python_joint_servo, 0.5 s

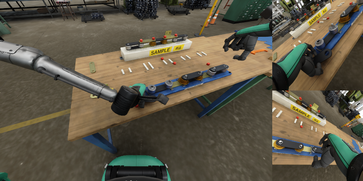R joints 66 77 -33 102 75 -79 19, 538 -411 178, 1 0 -100, 100 1 1, 29, tips 16 16 107, 16 78 108, 6 43 74, -10 40 66, -21 39 59. L joints 119 26 -120 131 38 -66 121, 418 -37 10, 10 -21 -97, -98 12 -13, 18, tips 17 -24 106, 17 -69 108, 6 -44 65, -9 -41 57, -21 -40 52. Torso joints 198. Base. Head 0 40. Camera 162 0 389, 64 0 -77, 0 -100 0
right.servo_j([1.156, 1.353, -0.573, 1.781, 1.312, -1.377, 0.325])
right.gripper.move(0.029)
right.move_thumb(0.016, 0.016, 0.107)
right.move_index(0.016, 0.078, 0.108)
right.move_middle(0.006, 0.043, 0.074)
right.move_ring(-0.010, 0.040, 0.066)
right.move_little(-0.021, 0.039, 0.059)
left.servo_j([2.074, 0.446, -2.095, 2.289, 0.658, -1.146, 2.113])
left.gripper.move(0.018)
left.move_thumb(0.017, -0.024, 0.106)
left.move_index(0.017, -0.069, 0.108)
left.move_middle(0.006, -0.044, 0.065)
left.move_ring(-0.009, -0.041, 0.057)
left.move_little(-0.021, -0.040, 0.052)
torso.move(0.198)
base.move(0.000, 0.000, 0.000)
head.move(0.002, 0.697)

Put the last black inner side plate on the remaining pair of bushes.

right.servo_j([1.149, 1.355, -0.576, 1.781, 1.312, -1.370, 0.324])
right.gripper.move(0.030)
left.servo_j([2.160, 0.458, -2.013, 2.291, 0.829, -1.158, 2.043])
left.gripper.move(0.003)
left.move_thumb(0.017, -0.035, 0.103)
left.move_index(0.019, -0.055, 0.102)
left.move_middle(0.006, -0.044, 0.063)
left.move_ring(-0.010, -0.042, 0.057)
left.move_little(-0.021, -0.041, 0.051)
torso.move(0.199)
